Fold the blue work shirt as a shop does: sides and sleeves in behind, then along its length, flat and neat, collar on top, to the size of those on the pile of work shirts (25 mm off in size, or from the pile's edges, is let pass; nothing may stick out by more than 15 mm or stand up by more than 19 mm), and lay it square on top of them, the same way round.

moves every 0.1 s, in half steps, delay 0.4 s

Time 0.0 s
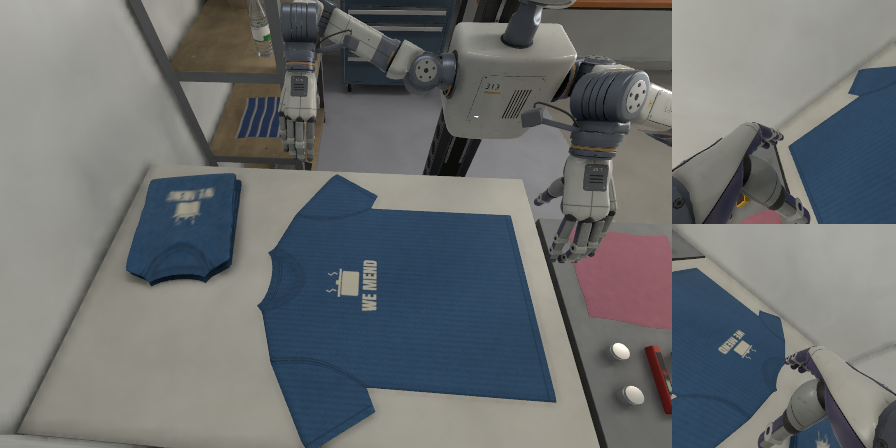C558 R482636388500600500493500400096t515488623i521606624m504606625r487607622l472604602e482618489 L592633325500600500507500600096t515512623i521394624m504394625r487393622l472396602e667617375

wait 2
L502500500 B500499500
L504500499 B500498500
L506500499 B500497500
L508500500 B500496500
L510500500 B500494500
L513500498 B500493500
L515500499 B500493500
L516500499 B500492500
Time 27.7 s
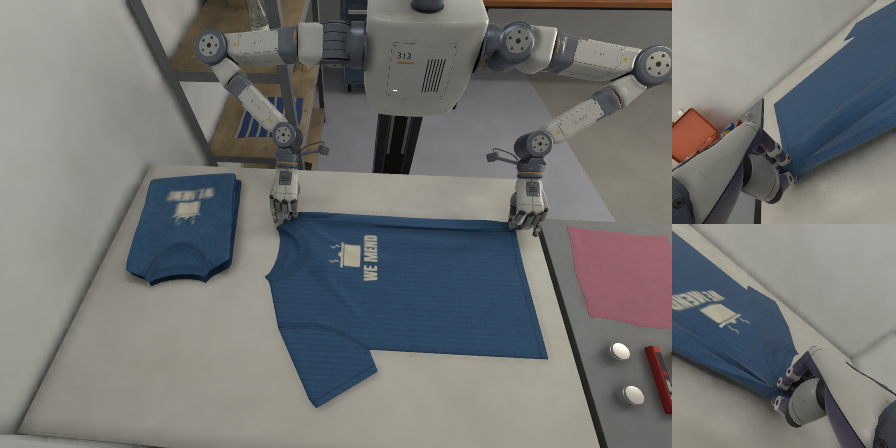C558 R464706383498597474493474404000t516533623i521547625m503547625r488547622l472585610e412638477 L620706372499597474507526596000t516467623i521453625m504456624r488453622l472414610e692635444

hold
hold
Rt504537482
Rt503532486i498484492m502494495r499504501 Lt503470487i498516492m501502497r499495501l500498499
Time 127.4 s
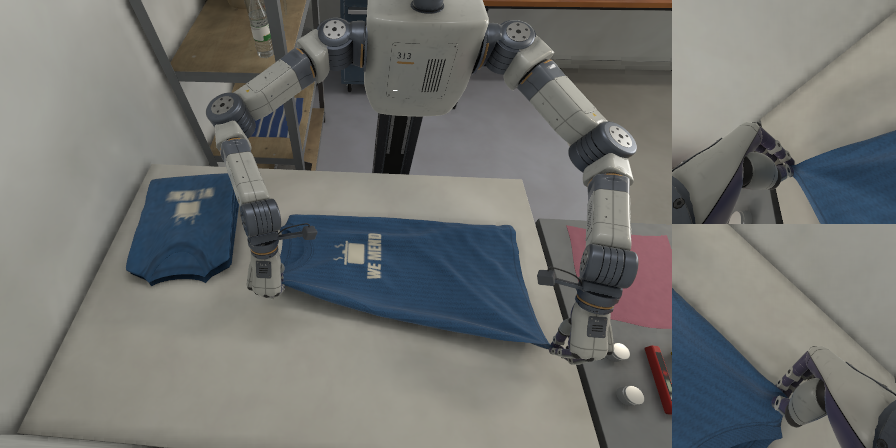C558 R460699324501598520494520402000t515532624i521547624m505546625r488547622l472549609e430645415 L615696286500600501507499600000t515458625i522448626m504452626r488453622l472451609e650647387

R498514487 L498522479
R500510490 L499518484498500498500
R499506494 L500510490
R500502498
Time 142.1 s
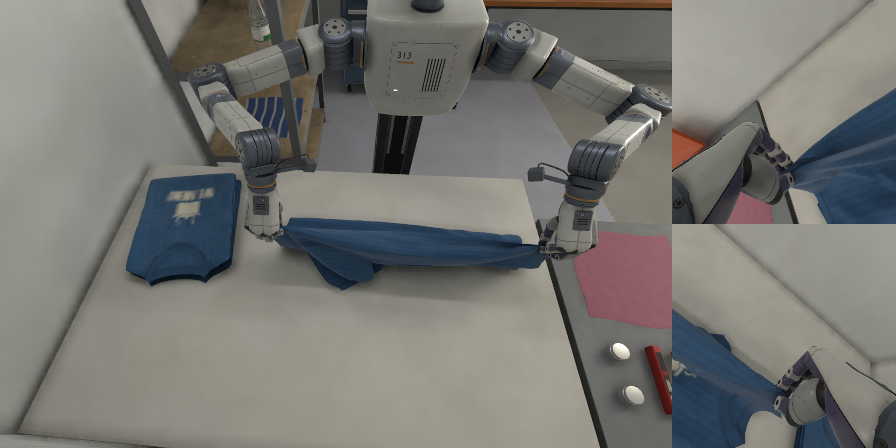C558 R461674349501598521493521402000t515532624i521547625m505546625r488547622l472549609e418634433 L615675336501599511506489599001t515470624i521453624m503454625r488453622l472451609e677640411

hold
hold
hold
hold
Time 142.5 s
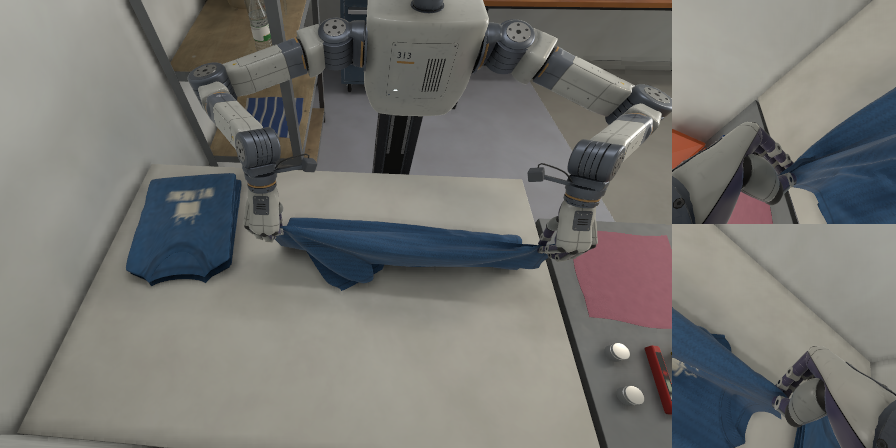C558 R461674349501598521493521402000t515532624i521547625m505546625r488547622l472549609e418634433 L615675336501599511506489599001t515470624i521453624m503454625r488453622l472451609e677640411

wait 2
R501496506 L501496506
R502490513 L502490513502500500500
R500482518 L502484521
R501478525 L503480525502500498500
R502474531 L504476531
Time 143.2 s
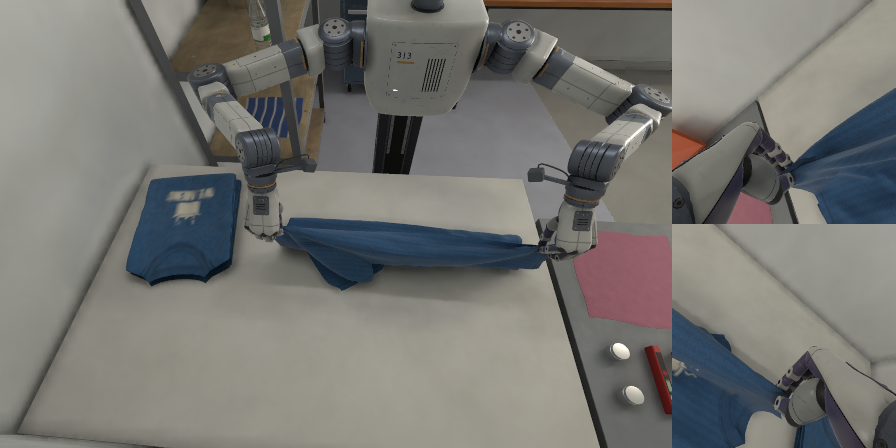C558 R461674349501598521493521402000t515532624i521547625m505546625r488547622l472549609e418634433 L615675336501599511506489599001t515470624i521453624m503454625r488453622l472451609e677640411

R501472535 L505474536504500501500
R503468537 L504472542504502501500
R502466541 L503470544504502499500
R501464543 L505466544504500499500
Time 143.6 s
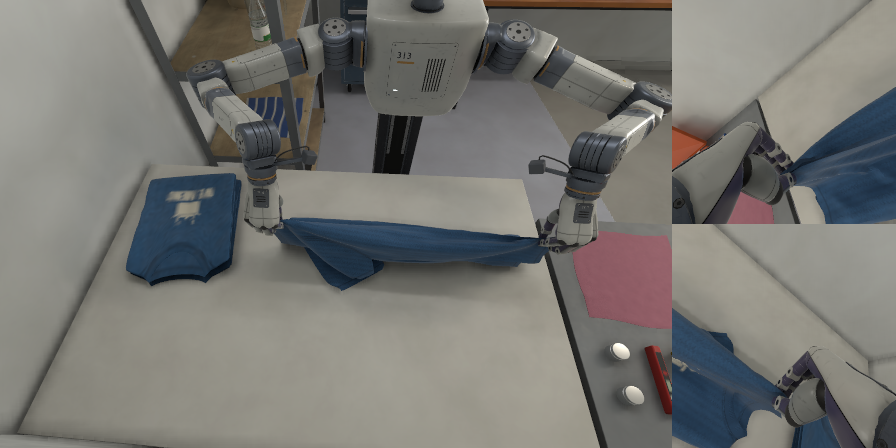C558 R461671353501598521493521402000t515532624i521547625m505546625r488547622l472549609e417633435 L615672340501599512506488599001t515470624i521453624m503454625r488453622l472451609e679639412

R501464545 L505466546504500501500
R503462544 L505466546506500501500
R503462546 L505466548506500499500
R501464543 L505468546
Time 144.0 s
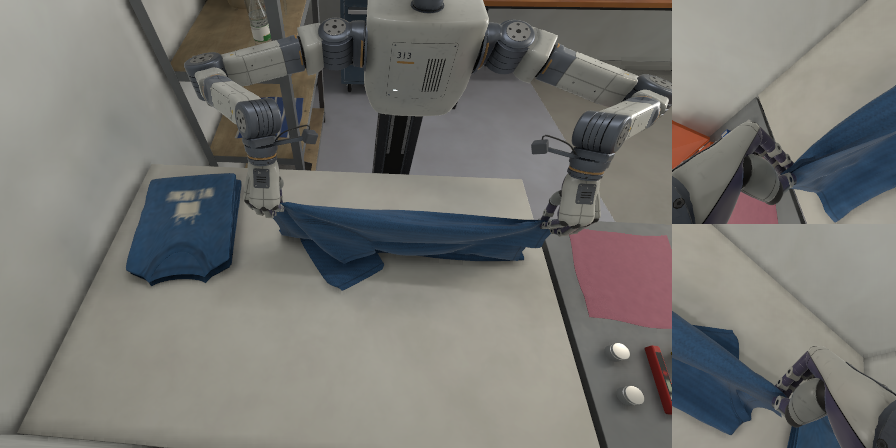C558 R462663362501598520493520402000t515532624i521547625m505546625r488547622l472549609e414630442 L616665350501599514507486599001t515470624i521453624m503454625r488453622l472451609e682635417

R500468541 L506468542504500499500
R500468539 L504470540
R503470535 L503474537504500501500
R502474531 L503476533504500501500
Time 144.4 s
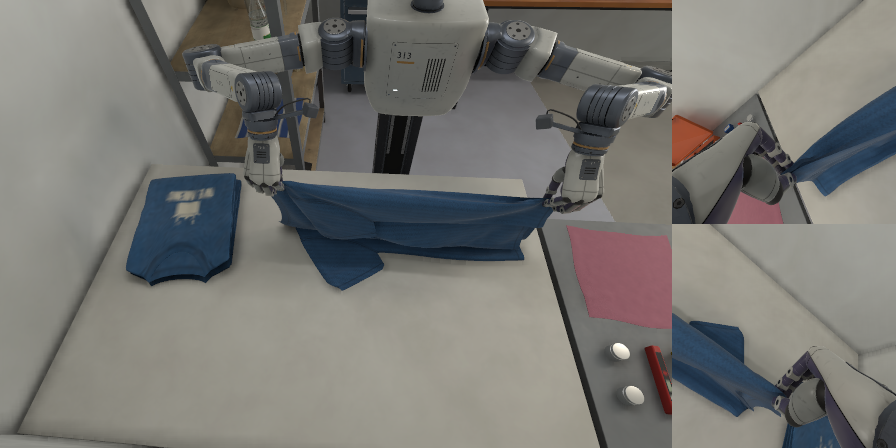C558 R462656371501598520493520402000t515532624i521547625m505546625r488547622l472549609e413628447 L617659359501599517507483598001t515470624i521453624m503454625r488453622l472451609e684633420

R501478525 L503480527504502499500
R500482520 L502484521
R501488515 L503488515502500500500
R500494508 L502494509
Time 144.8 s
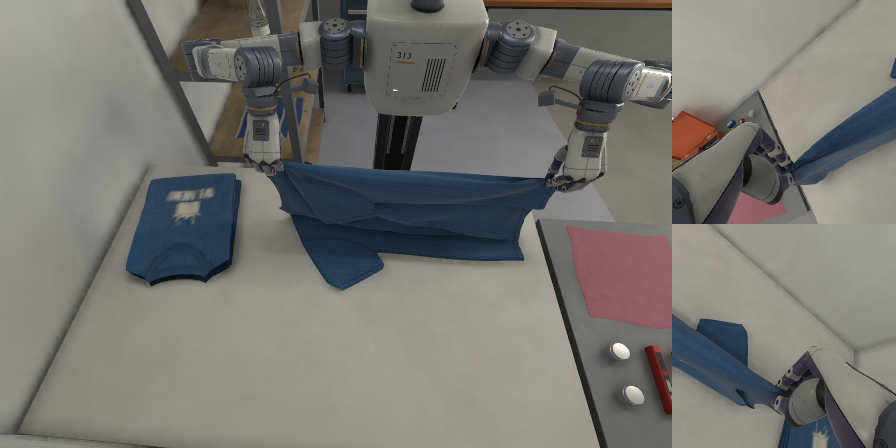C558 R463648380501598520493520402000t515532624i521547625m505546625r488547622l472549609e412626453 L618652369501598519506481598001t515470624i521453624m503454625r488453622l472451609e686630424

hold
hold
hold
hold
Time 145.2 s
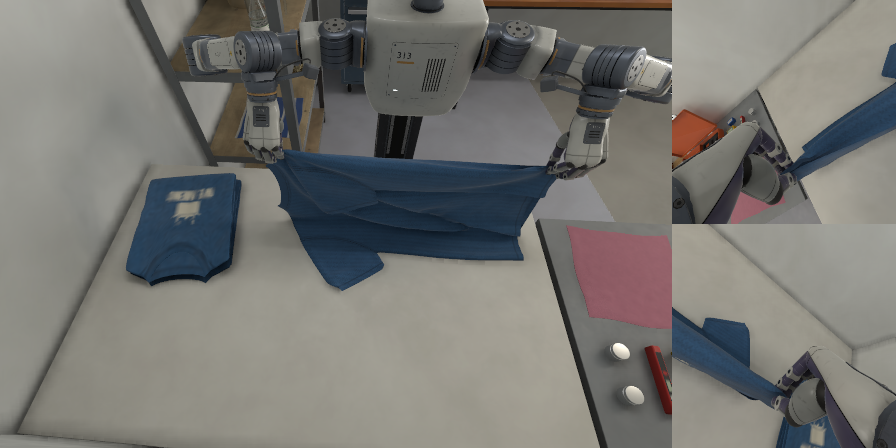C558 R463645384501598520493520402000t515532624i521547625m505546625r488547622l472549609e412625454 L619649373502598520507479598001t515470624i521453624m503454625r488453622l472451609e687629425

hold
hold
hold
hold
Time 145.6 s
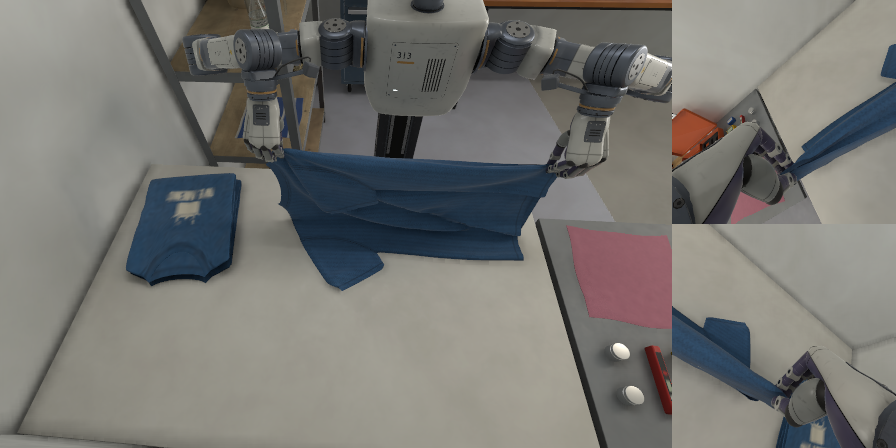C558 R463645384501598521493521402000t515532624i521547625m505546625r488547622l472549609e412625454 L619649374502598521507479598001t515470624i521453624m503454625r488453622l472451609e687629426

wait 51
R498498500 L502498500
R496498501 L504498499
R494500501 L506500499t505461481
R494500501 L506500499
hold
hold
hold
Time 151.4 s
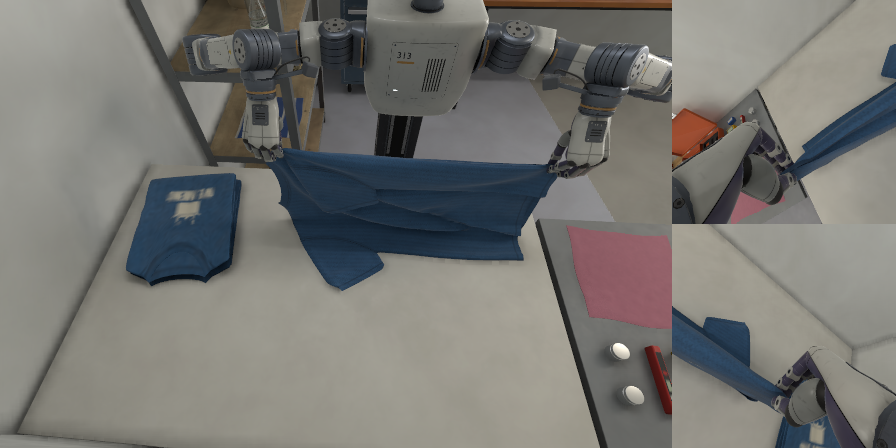C558 R462645384501598521493521402000t515532624i521547625m505546625r488547622l472549609e412625455 L620648373502598521507479598001t515470624i521453624m503454625r488453622l472451609e687629426

hold
hold
hold
hold
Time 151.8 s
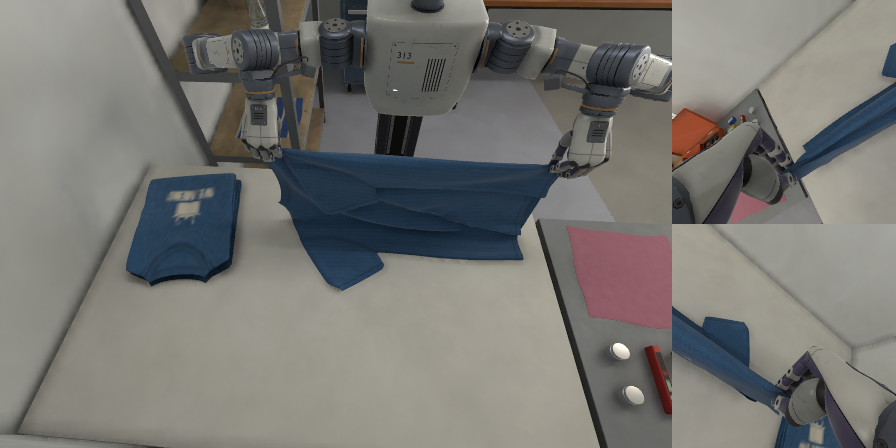C558 R462645384501598521493521402000t515532624i521547625m505546625r488547622l472549609e411625455 L620648373502598521507479598001t515469624i521453624m503454625r488453622l472451609e687629427

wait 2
R499494496500498500500 L501494496
R498486489 L500488490
R499480484 L499480484
R498478479 L498476481e492492478
R498472477 L498472477e489490473
R499468475e506492469 L499470475e488492469
R497466473 L499468473e484494466
R498464471 L498464471
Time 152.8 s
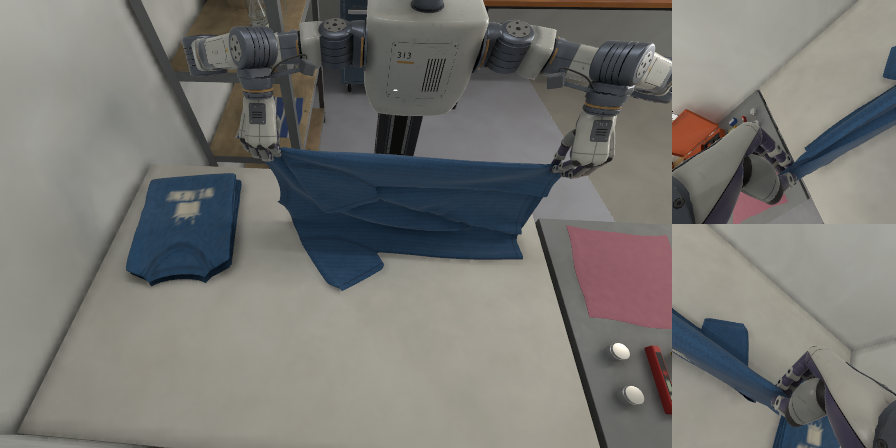C558 R461642382501598521494521402000t515532624i521547625m505546625r488547622l472549609e412625451 L620645371501598521507479598001t515469624i521453624m503454625r488453622l472451609e686628423

R498464469 L498464471
R498462469 L498462471
R498462471 L498462471e482474476
R498464471 L500464471e485464483
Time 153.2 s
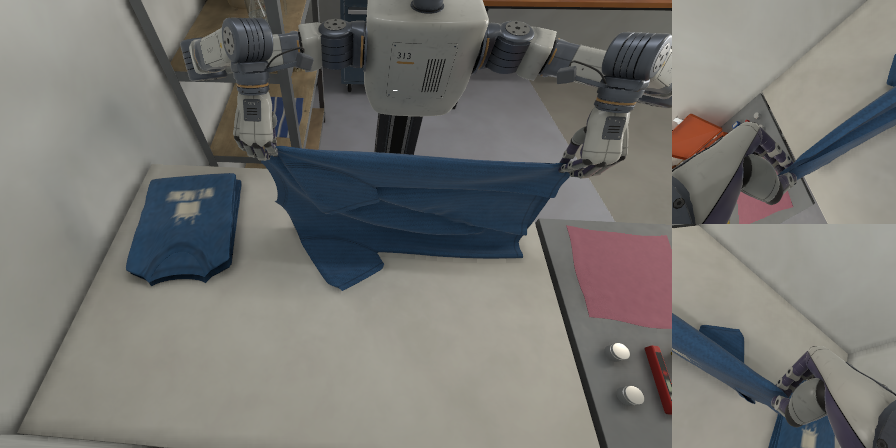C558 R461635376501598521494521402000t515532624i521547625m505546625r488547622l472549609e414623443 L619638365502598521507479598001t515469624i521453625m503454625r488453622l472451609e682626416

R497466473 L499464473e488466487
R497466475 L499468473e488472487
R498470477e512478480 L498472477e487476485
R498476479e508472489 L498476479e488474489
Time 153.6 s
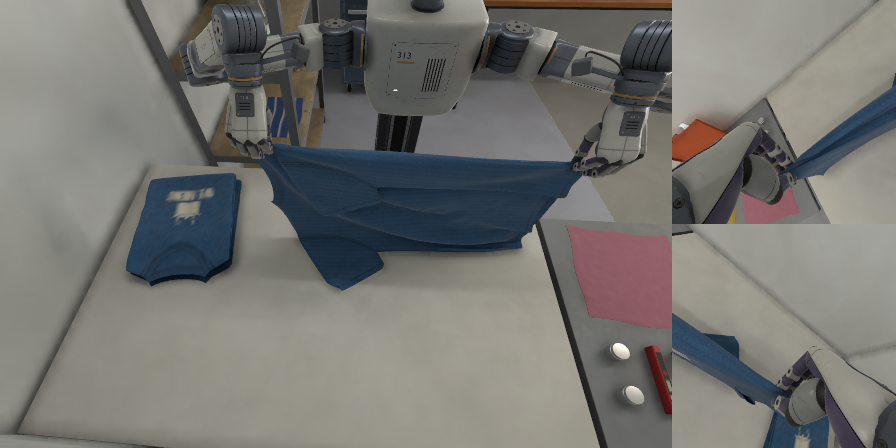C558 R461628370501598521494521402000t515532624i521547625m505546625r488547622l472549609e416621436 L619631360502598521507479598001t515469624i521453625m503454625r488453622l472451609e679623412

R497480483 L499478484e491474494
R498484487 L500482490e495482497
R499490494 L499490494
hold
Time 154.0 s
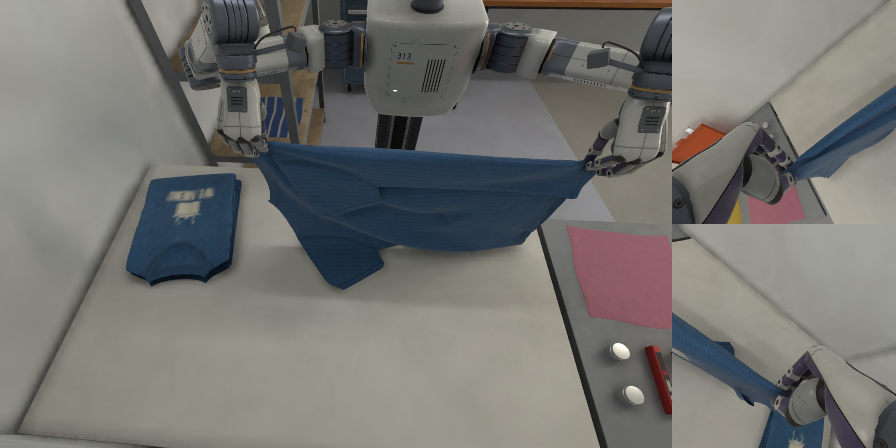C558 R460621365501598521494521402000t515532624i521547625m505546625r488547622l472549609e419618430 L619625354502598521507479598001t515469624i521453625m503454625r488453622l472451609e676617408

hold
hold
hold
L502500500
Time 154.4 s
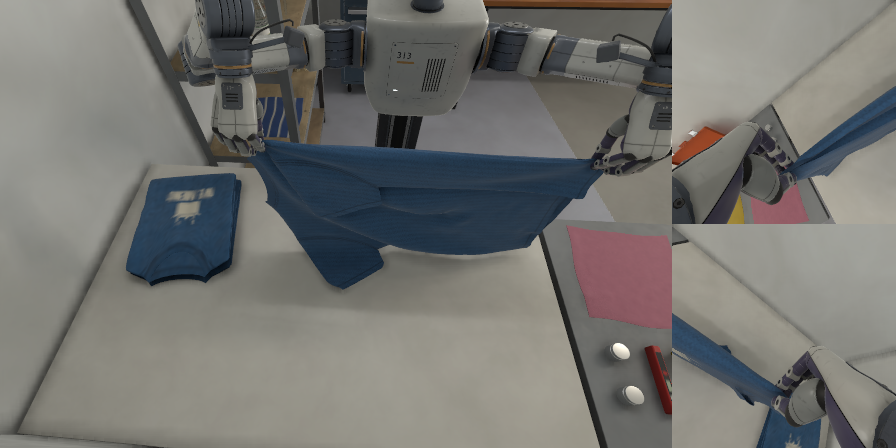C558 R460617362501598521494521402000t515532624i521547625m505546625r488547622l472549609e421614428 L618621351502598521507479598001t515469624i521453625m503454625r488453622l472451609e675613407

hold
hold
R500500500
hold
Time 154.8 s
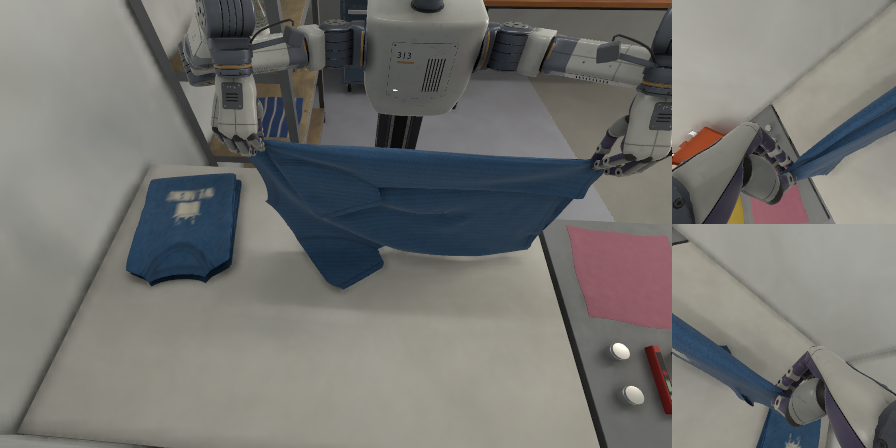C558 R460617362501598521494521402000t515532624i521547625m505546625r488547622l472549609e421614428 L618621351502598521507479598001t515469624i521453625m503454625r488453622l472451609e675613407

hold
hold
hold
hold
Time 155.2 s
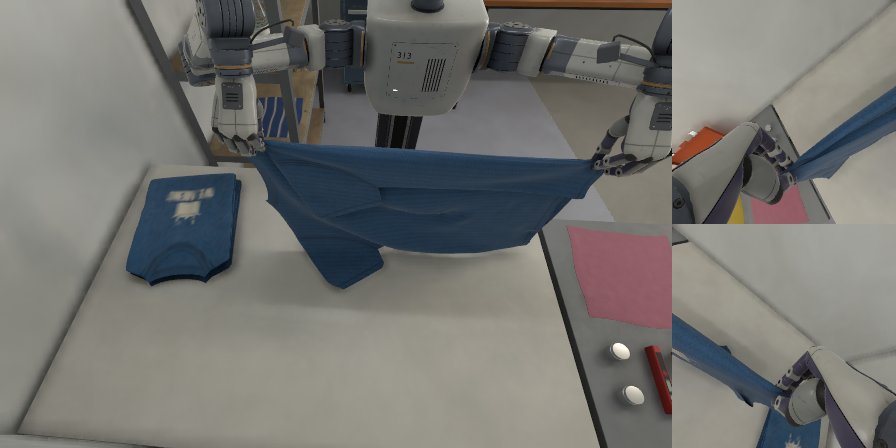C558 R460617362501598521494521402000t515532624i521547625m505546625r488547622l472549609e421614428 L619621351502598521507479598001t515469624i521453625m503454625r488453622l472451609e675613408

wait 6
R496500501 L504500501
R492500500 L506500499
R492498500 L508500500
R492498500 L508500500
R494500501 L506500499
hold
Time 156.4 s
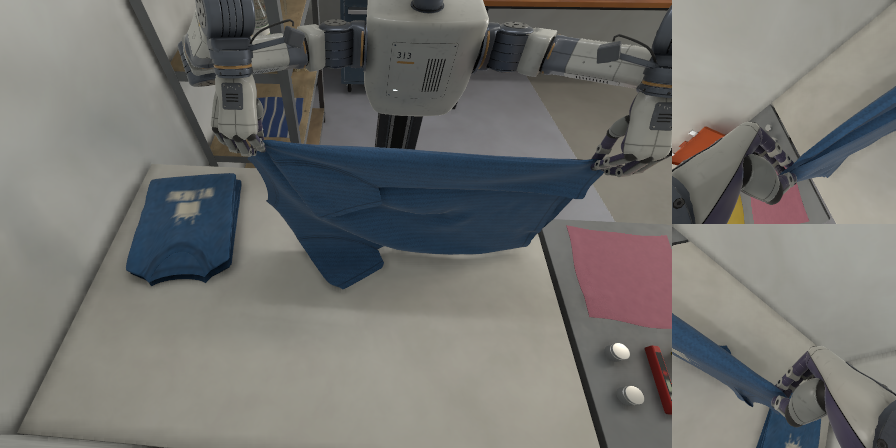C558 R460617362501598521494521402000t515532624i521547625m505546625r488547622l472549609e421614428 L619621351502598521507479598001t516469624i521453625m503454625r488453622l472451609e675613408

hold
hold
hold
hold
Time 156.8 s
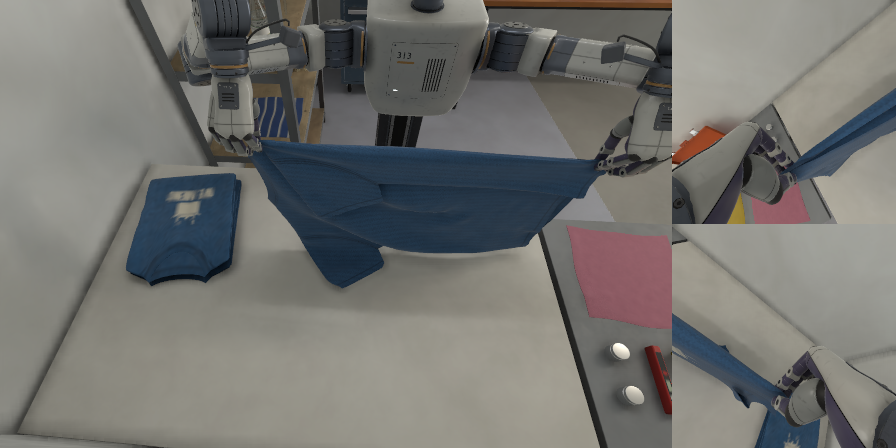C558 R458617362501598521494521402000t515532624i521547625m505546625r488547622l472549609e420615429 L620621351501598521507479598001t516469624i521453625m503454625r488453622l472451609e676614408

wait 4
R501504496 L500504492
R502510492 L498508481
R504514491 L495514474
R504516491 L493516472
R504518493 L493518472
R503518496 L495518476
R503518505 L495518483
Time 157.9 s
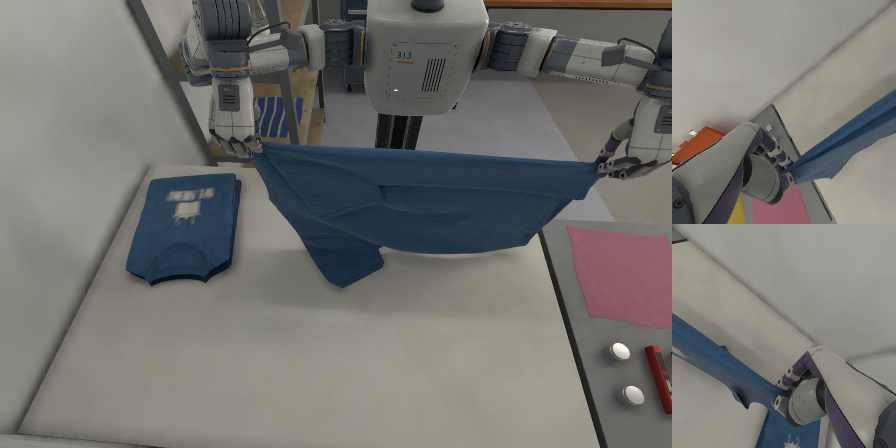C558 R459618361501598521494521402000t515532624i521547625m505546625r488547622l472549609e420615429 L620622349501598521507479598001t516469624i521453625m503454625r488453622l472451609e675614407

R503518513 L496518491
R503518523 L499514504
R504518531 L500512520
R503518535 L501512537
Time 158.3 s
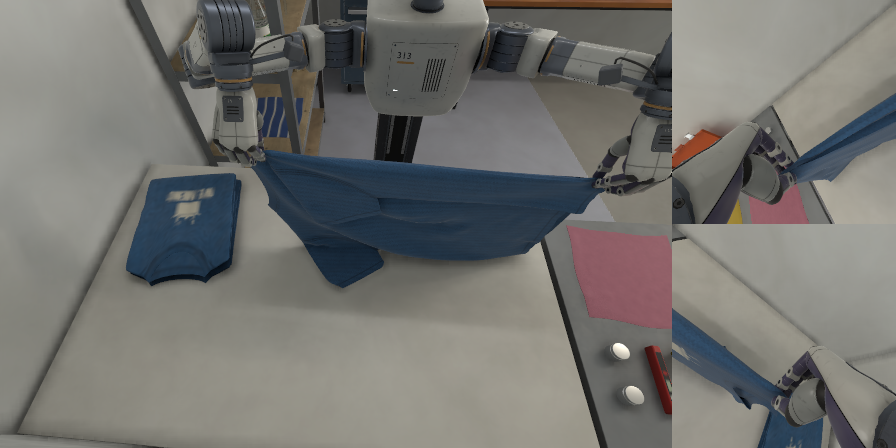C558 R460622360501598521494521402000t515532624i521547625m505546625r488547622l472549609e420616428 L618626344502598521507479598001t516469624i521453625m503454625r488453622l472451609e673615405

R503518535 L503512547
R502522531 L503512554
R503524527 L503514554
R503526525 L503518546
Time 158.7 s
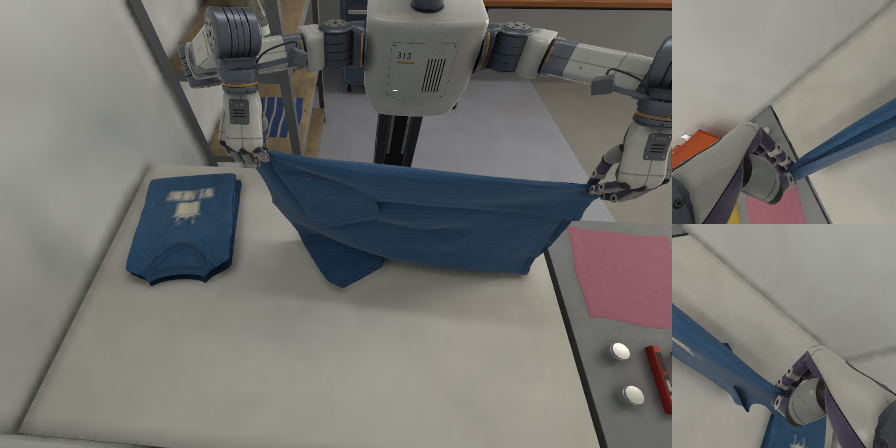C558 R460627365501598521494521402000t515532624i521547625m505546625r488547622l472549609e417619434 L618629345502598521507479598001t516469624i521453625m503454625r488453622l472451609e675617407

R501526525 L503524537
R501526525 L503530533
R502526523 L503532533
R502526523 L502532531
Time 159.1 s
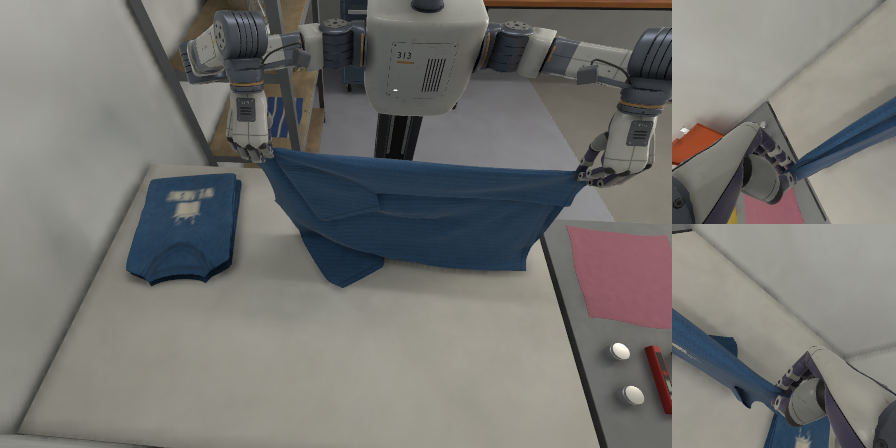C558 R461632372501598520494521402000t515532624i521547625m505546625r488547622l472549609e415621440 L619633356502598520507480598001t516469624i521453625m503454625r488453622l472451609e680619414

R500526522 L503532527
R500524518 L503530525
R500524518 L501528525
R501522516 L502526523
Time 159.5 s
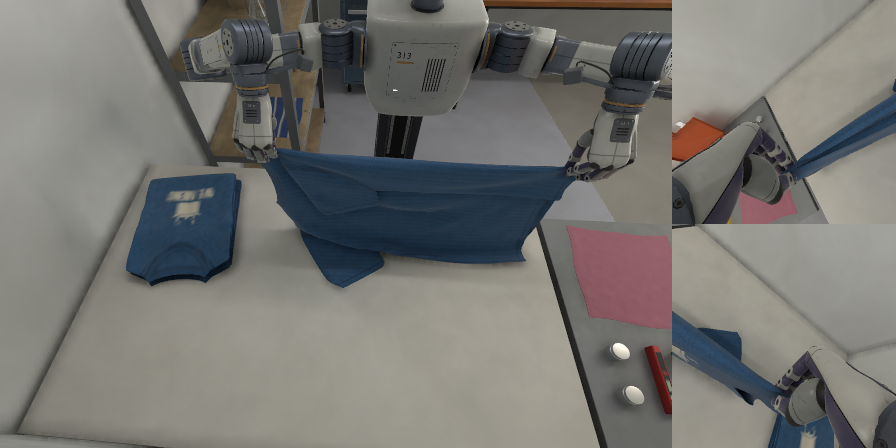C558 R461638377501598521494521402000t515532624i521547625m505546625r488547622l472549609e413623447 L619639364502598520507479598001t516469624i521453625m503454625r488453622l472451609e684622420

R501520516 L502524521
R501518515 L503522517
R502514513 L501520515
R500512508 L500516512
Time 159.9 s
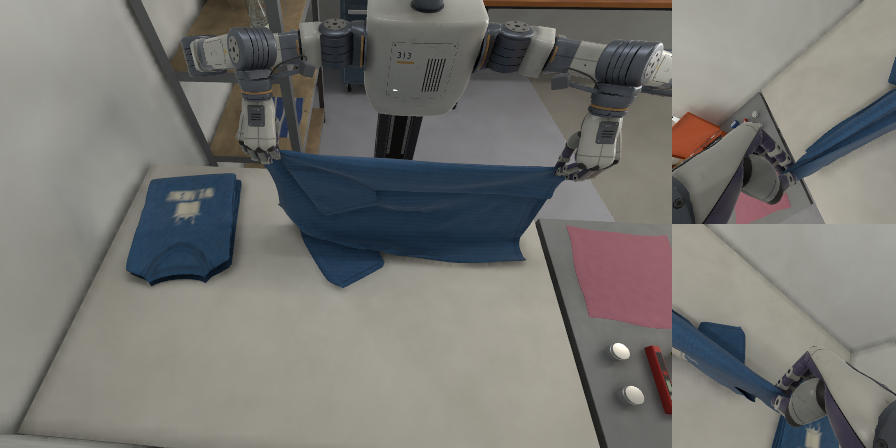C558 R462643381501598521494521402000t515532624i521547625m505546625r488547622l472549609e412624452 L619646369502598521507479598001t516469624i521453625m503454625r488453622l472451609e686624425

R499510506 L500514510
R499506504
hold
hold
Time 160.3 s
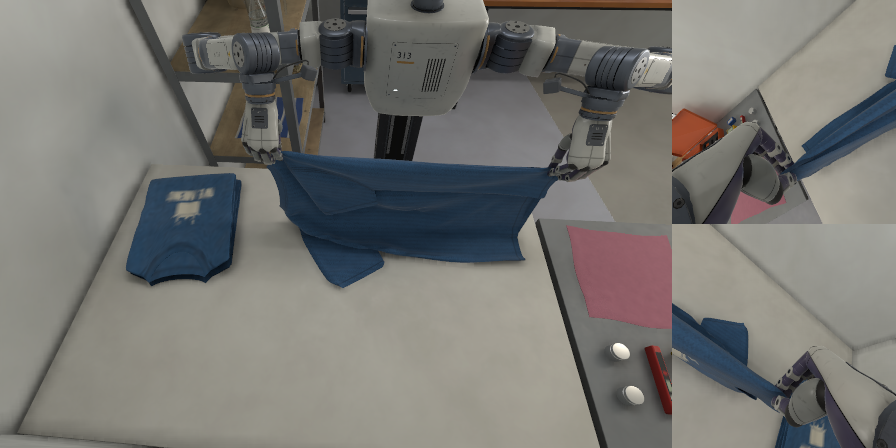C558 R462646384501598521494521402000t515532624i521547625m505546625r488547622l472549609e411625455 L620650372502598521507479598001t516469624i521453625m503454625r488453622l472451609e688625428

hold
hold
hold
hold
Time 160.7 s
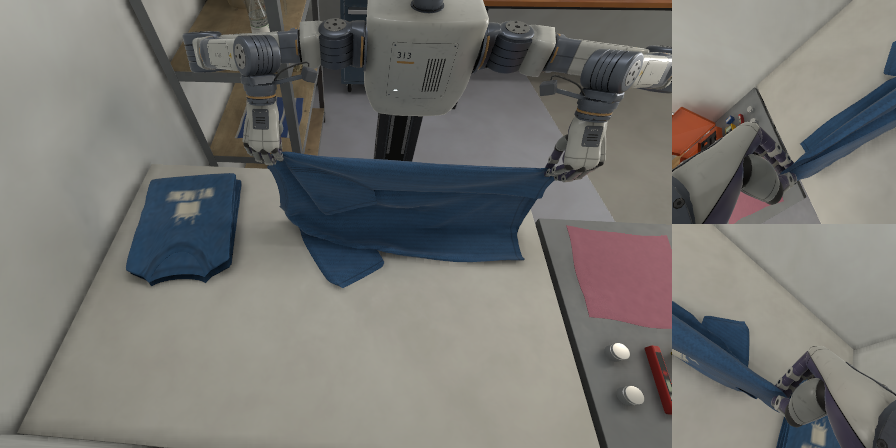C558 R462648385501598521494521402000t515532624i521547625m505546625r488547622l472549609e411625457 L620652374502598521507479598001t516469624i521453625m503454625r488453622l472451609e688625430

hold
R499504494 L501504494
R499508485 L500508488
R500512482 L498510481
R498514477 L498512479e494496491
R499516475 L498516477
R499516473 L497516475
R498520469 L497518473
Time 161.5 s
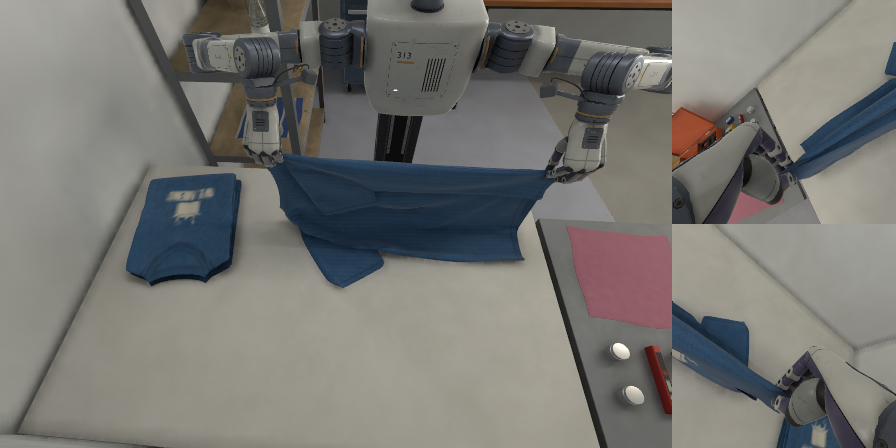C558 R462649383501598521494521402000t515532624i521547625m505546625r488547622l472549609e411625455 L620653372502598521507479598001t516469624i521453625m503454625r488453622l472451609e688625428

R499522467 L498520469
R499524465 L497522467
R499526463 L497526467
R497528463500502498500e504502478 L497526465
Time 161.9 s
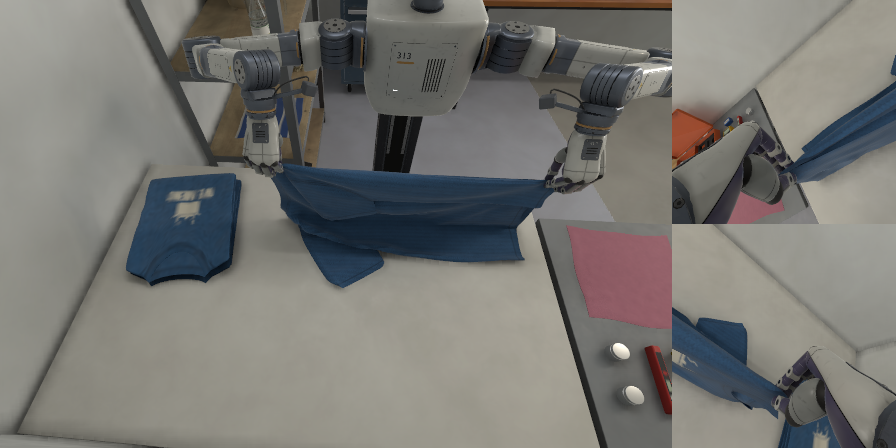C558 R462652378501598521494521402000t515532624i521547625m505546625r488547622l472549609e412626452 L619655368502598521507479598001t516469624i521453625m503454625r488453622l472451609e687625426

R498530461e504502478 L495528464500498500500
R498532461500500500500 L497530465
R498534461 L497532463502500500500
R498536459502500500500 L498534461
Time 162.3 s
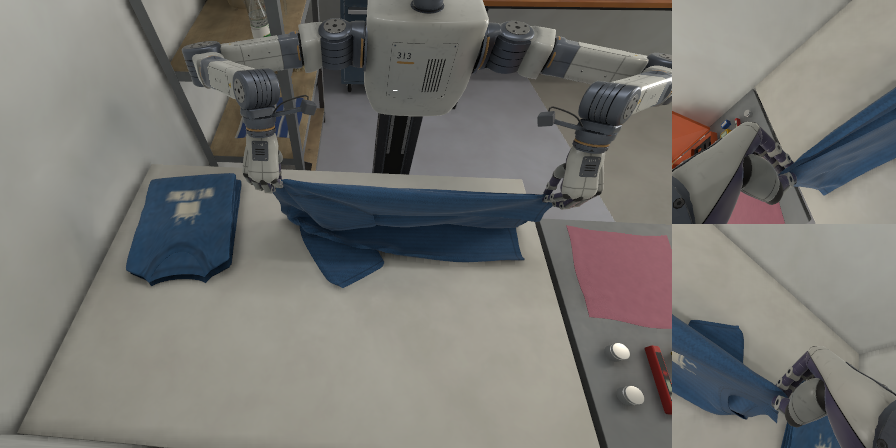C558 R462658369501598521494521402000t515532624i521547625m505546625r488547622l472549609e413628446 L618661360502598521507479597001t516469624i521453625m503454625r488453622l472451609e685627421

R496538458 L496534460
R496540458 L495536462502500500500
R498540459500500500500 L495538462
R498538461502500500500 L497538463502500498500
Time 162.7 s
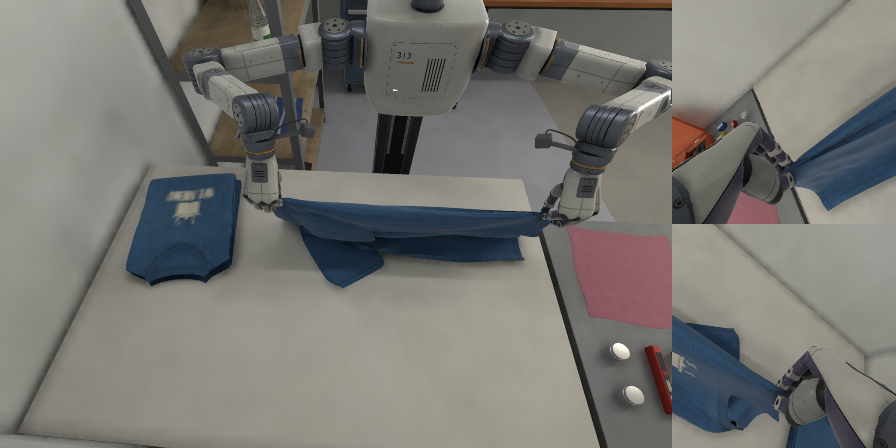C558 R461664362502598522493522403000t515532624i521547625m505546625r488547622l472549609e414629441 L618667353501598522506478597001t516469624i521453625m503454625r488453622l472451609e683629418

R498540461 L497538463
R498542459502500500500 L497538463
R496540458 L497538465502500500500
R498540461502500500500 L497536465e482508478
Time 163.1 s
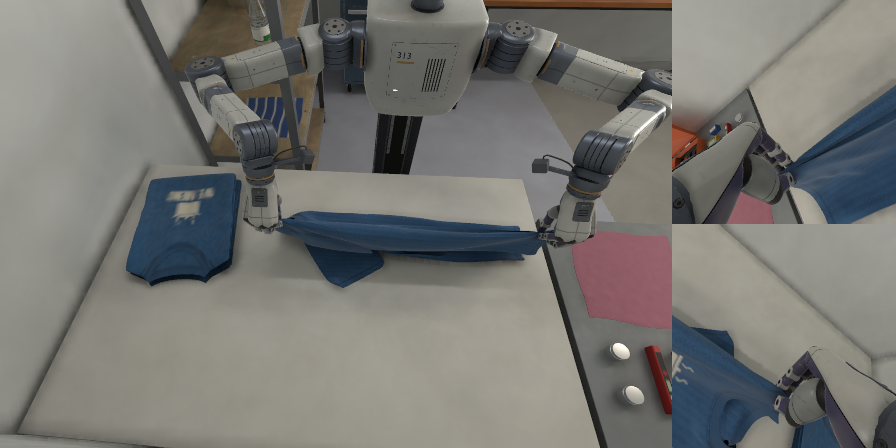C558 R460673353502597523493523403000t515532624i521547625m505546625r488547622l472549609e417632435 L617675344501597523507476597001t516469624i521453625m503454625r488453622l472451609e679632412

R497538463 L497536465502500500500e482506478
R497538465502500498500e515508475 L499534467
R499536465 L496534469502500500500
R499534467 L498534471
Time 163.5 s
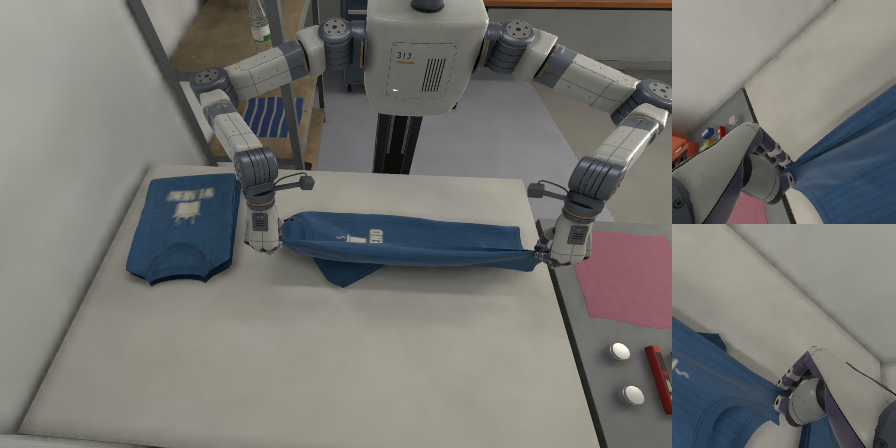C558 R460682344502597525493525403000t515532624i521547625m505546625r488547622l472549609e420636428 L616683336502597525507475597001t516469624i521453625m503454625r488453622l472451609e675635407

R500536469502500500500 L498534471502500498500
R497534473 L497530473
R497532473502500500500 L497528475502500500500
R498528477502500500500 L498526479502500500500
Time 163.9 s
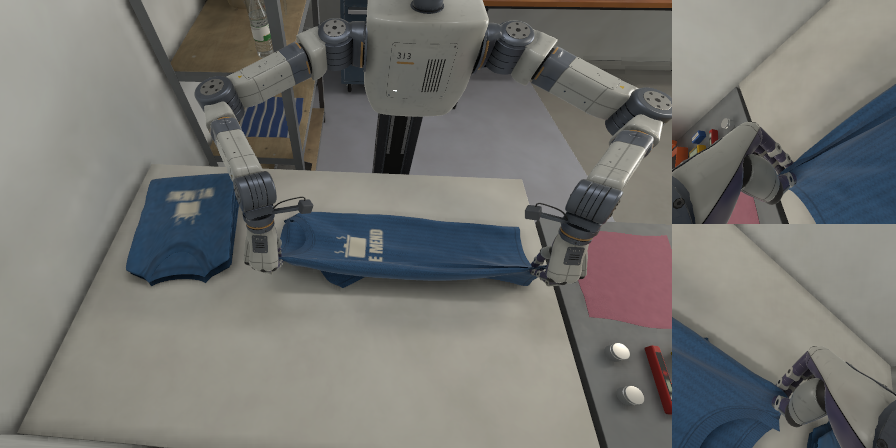C558 R459690336503596527494527404000t515532624i521547625m505546625r488547622l472549609e424638422 L615691329502596527507473596001t516469624i521453625m503454625r488453622l472451609e671637402

R500528480502500500500 L498526481502500500500
R500526482502500500500 L499524484502498500500
R499522484 L499520485502500498500
R498518487502500500500 L498516487
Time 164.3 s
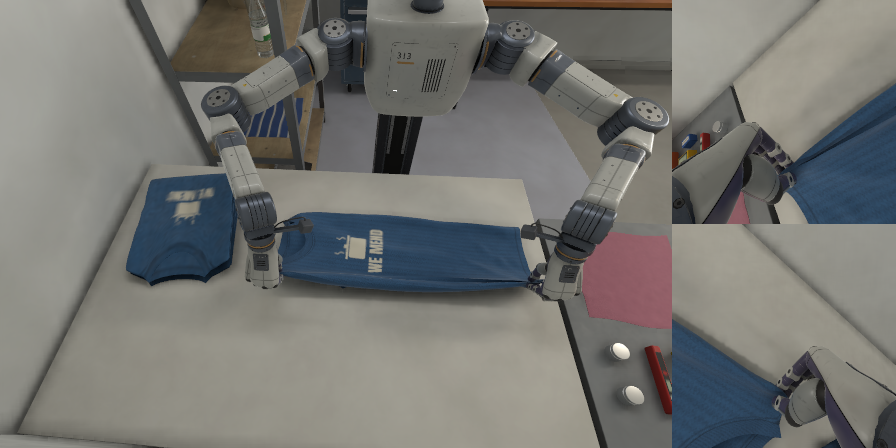C558 R459698329503596529494529405000t515532624i521547625m505546625r488547622l472549609e429642415 L615698322502596529507471595001t516469624i521453625m503454625r488453622l472451609e666641398

R500514490 L498512489500500500500
L499508494
R500502498
hold
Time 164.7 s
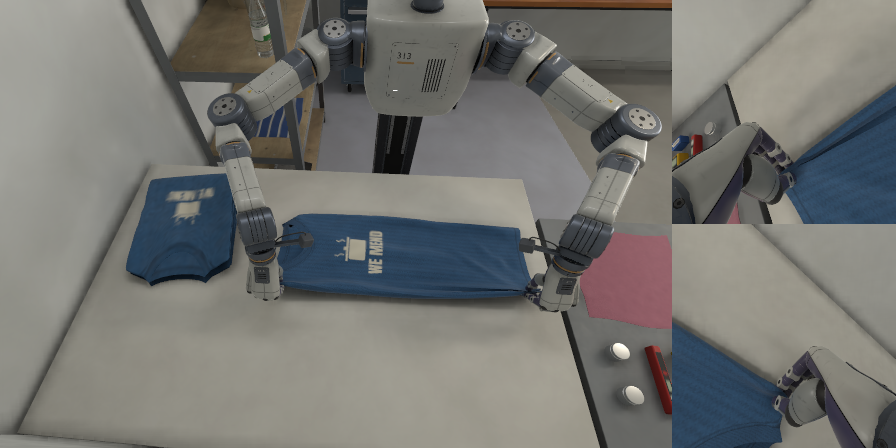C558 R459703326503595530494530405000t515532624i521547625m505546625r488547622l472549609e432643412 L615703319502595531506469595001t516469624i521453625m503454625r488453622l472451609e663642396

hold
hold
hold
R500500498 L500500498502500500500
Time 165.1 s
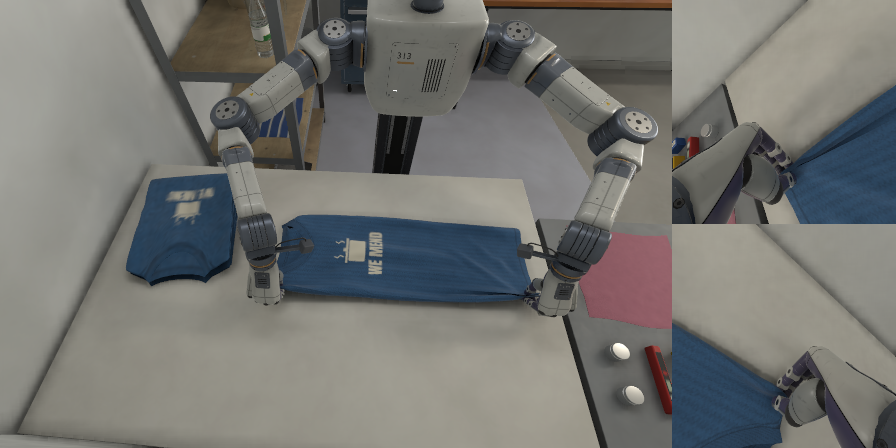C558 R459705324502595531494531405000t515532624i521547625m505546625r488547622l472549609e433644411 L614705318502595530507469595001t516469624i521453625m503454625r488453622l472451609e662643395

R499500494 L499502494
R500502490 L498502489
R500502488 L499502485
R499502485 L499502485
R499502485 L499504485
R500502488 L499504485
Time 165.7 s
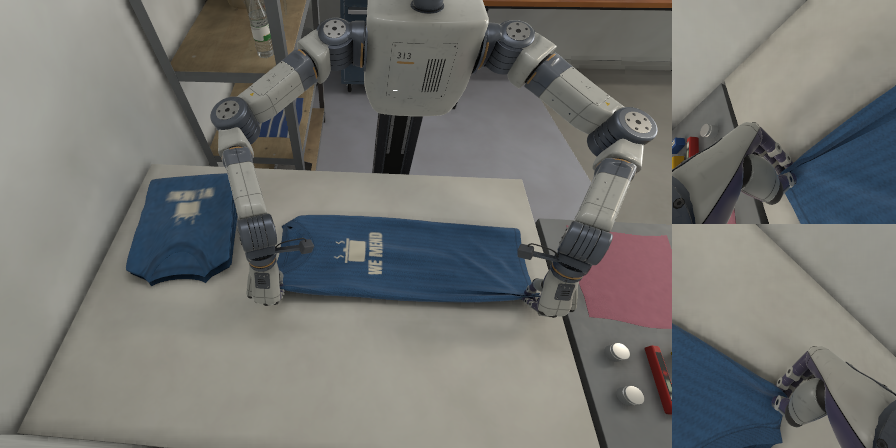C558 R459705324502595531494531405000t515532624i521547625m505546625r488547622l472549609e434644411 L614705317502595531507469595001t516469624i521453625m503454625r488453622l472451609e661643394

R498502487 L499504485
R498502489 L498502489
R500500492 L500500492
hold
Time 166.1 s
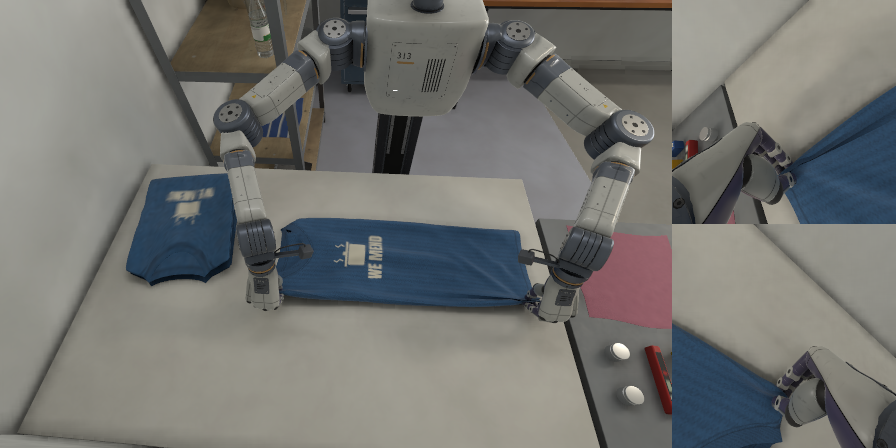C558 R459705321503595531494531405000t515532624i521547625m505546625r488547622l472549609e436645408 L614705314502595531507469595001t516469624i521453625m503454625r488453622l472451609e659644392

hold
hold
hold
hold
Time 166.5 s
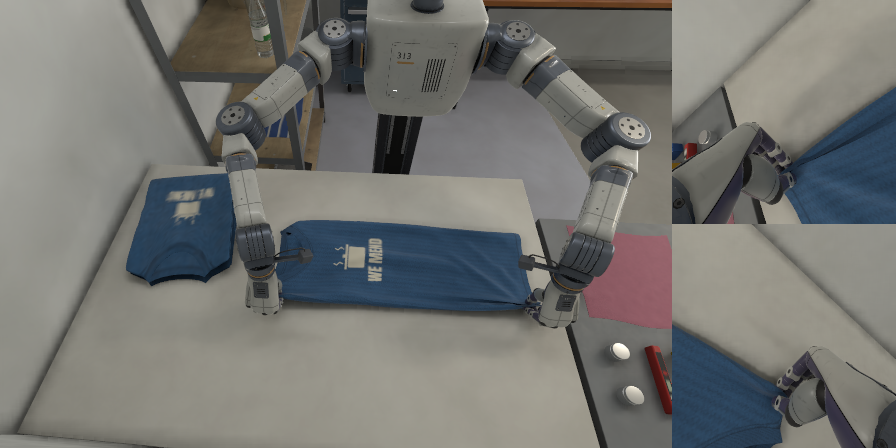C558 R459706319503595531494531405000t515532624i521547625m505546625r488547622l472549609e438645407 L614706312502595531507469595001t516469624i521453625m503454625r488453622l472451609e657644391

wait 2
Rt504537482i497481490m500491494r500502500l500502501 Lt504463483i497519490m502508495r500498500l500499500
Rt502519493i499498498m499506499r499509501l497510502 Lt502480493i499501498m500493499r499491501l497488502
Rt500493500i500523502m498526501r498527502l498527502 Lt500506500i500477502m499473502r499474502l497474502
Rt499478501i500533501m498531502r500536501l500530500 Lt500521501i500465501m500468501r499471501l501468499
Rt499471502i499528500m499522500r501525499 Lt499528502i500472500m502478500r501475499
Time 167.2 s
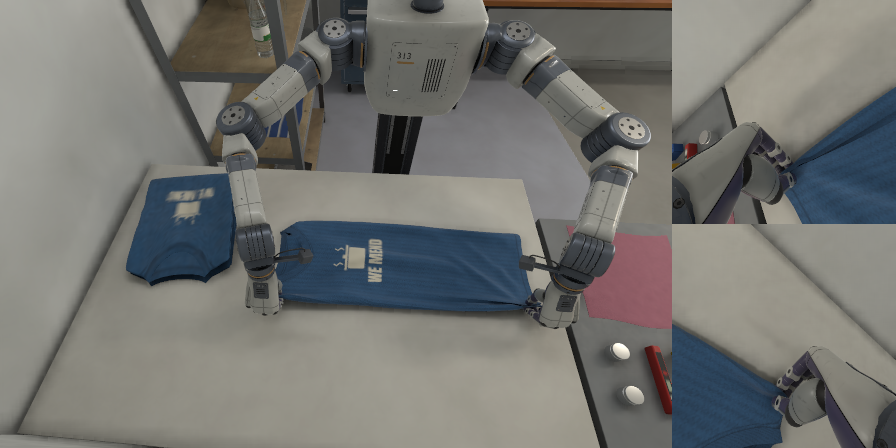C558 R459706319502595531494531405000t515532624i521547625m505546625r488547622l472549609e438645407 L614706312502595531507469595001t516469624i521453625m503454625r488453622l472451609e657644391

Rt500483501i500517499m500514499r502511498 Lt499517501i500484499m502487499r501487498
Rt500495500i500506499l502505498 Lt500505500i500496499l501496499
Rr500500499 Lt500499500
Rm500501500
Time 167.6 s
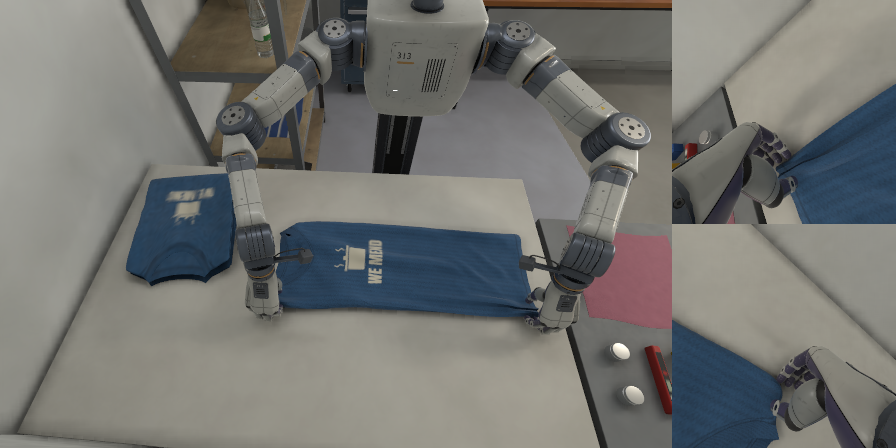C558 R459706319502595531494531405038t515521624i521573626m504574627r486579624l470578611e438645407 L614706312502595531507469595040t516480624i521425627m502425626r486426623l471421611e657644391

Rl500501500
hold
hold
hold
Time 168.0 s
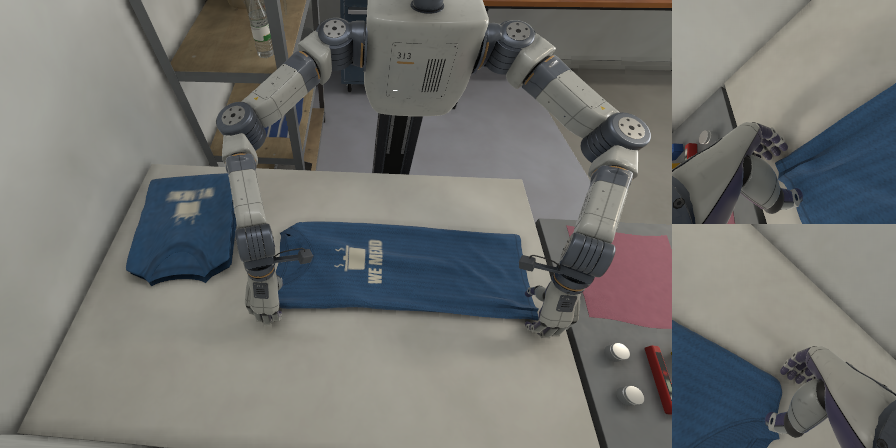C558 R459706319502595531494531405058t515510625i521583625m504583626r488583622l473585609e438645407 L614706312502595531507469595057t515490625i521417625m504417625r487417622l472415609e657644391

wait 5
R501490496 L501492496
R499478494496500501500 L499480494496500501500
R499468494494500501500 L499468494494500501500
R499462496494500501500e491482504 L501462496494500501500
R500460498492500500500e486478509 L499460496492500500500
R500456500489500502500 L498458498490500500500
R503458507487500502500 L497456505488500500500
